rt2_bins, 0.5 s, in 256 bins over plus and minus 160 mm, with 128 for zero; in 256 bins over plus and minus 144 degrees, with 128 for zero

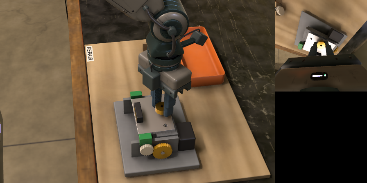R 532 29 104, 0 0 -100, 45 -89 0, 27. Base. Camera 326 -643 784, 16 72 -67, 97 -22 0

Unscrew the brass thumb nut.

0 128 128 128 128 128 180 255 128 128 128
